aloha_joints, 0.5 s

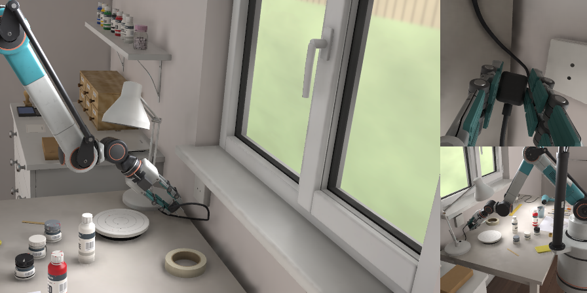R joints -53 45 151 -11 44 -66, 520 585 82, 54 48 -69, 60 35 72, 35. Torso joints 42. Camera 1172 -829 809, -32 89 -33, 93 37 9
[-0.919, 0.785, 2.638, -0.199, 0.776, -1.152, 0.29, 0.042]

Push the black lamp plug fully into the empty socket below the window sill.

[-0.919, 0.783, 2.642, -0.218, 0.712, -1.856, 0.20, 0.042]
